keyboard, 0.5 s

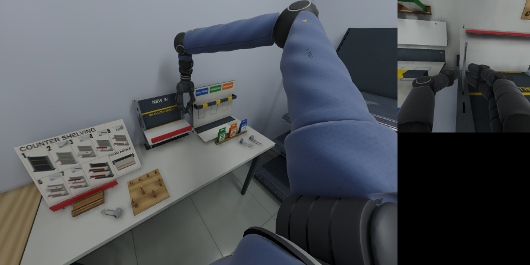R -90 401 785, -9 100 3, -86 -6 -51, 15, tips 0 -19 176, 15 18 178, -15 18 178. Base. Camera 656, 0 61 79, 100 0 0

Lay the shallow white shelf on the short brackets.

> d35 r56 w4 q9 z61 thumb 0 -34 0 index 0 34 0 middle 0 34 0
